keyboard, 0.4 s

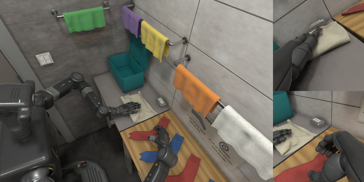R 94 826 441, -49 73 47, 60 -11 80, 47, tips 15 16 124, 21 78 125, 4 78 125, -13 78 121, -28 80 109. L -42 952 646, 48 87 9, -76 46 -45, 30, tips 56 -104 74, 27 -144 96, 4 -153 102, -18 -145 97, -40 -123 85. Base. Camera 1755, 0 73 69, 100 0 0

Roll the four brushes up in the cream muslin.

L> d4 f2 w2 x1 thumb -1 0 0
